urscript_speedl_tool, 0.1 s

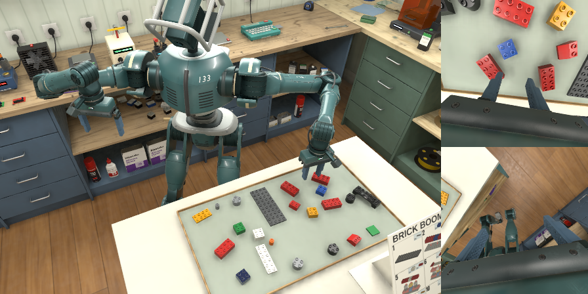R -397 672 807, 0 100 0, -98 0 18, 110. L 323 891 794, 0 100 0, -95 0 -31, 46. Base. Camera 958, -1 68 73, 100 2 0

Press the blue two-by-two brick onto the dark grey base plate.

speedl(in_tool([0.000, 0.000, 0.000, 0.00, 0.00, 0.00]), a=5) # right
rq_move(0) # right
speedl(in_tool([0.054, -0.045, -0.008, -0.01, -0.01, 1.18]), a=5) # left
rq_move(147) # left
set_base([0.000, 0.000, 0.00])
